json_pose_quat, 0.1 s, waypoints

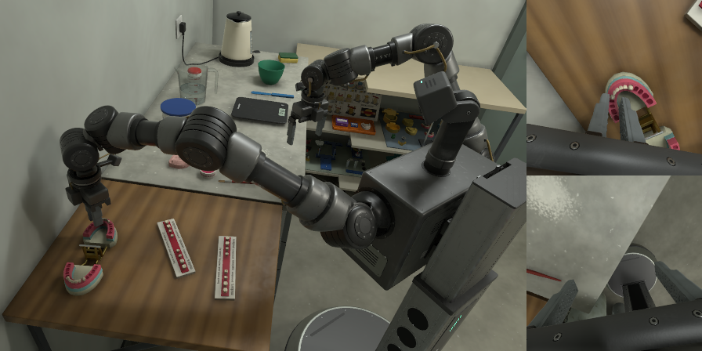R 454 61 120, 0 0 -100, 0 -100 0, 110. L 472 718 55, 0 0 -100, -98 -18 0, 16. Base. Camera -297 838 774, 61 -51 -61, -58 -81 10
{"right": {"position": [0.454, 0.061, 0.120], "rotation": [0.001, 1.000, 0.000, -0.001], "gripper": 0.110}, "left": {"position": [0.472, 0.718, 0.055], "rotation": [0.000, 0.768, -0.641, 0.002], "gripper": 0.016}, "base": [0.000, 0.000, 0.000]}

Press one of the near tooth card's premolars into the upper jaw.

{"right": {"position": [0.453, 0.060, 0.121], "rotation": [0.000, 1.000, 0.000, 0.000]}, "left": {"position": [0.412, 0.670, 0.084], "rotation": [-0.001, 0.826, -0.564, 0.002]}, "base": [0.000, 0.000, -0.001]}
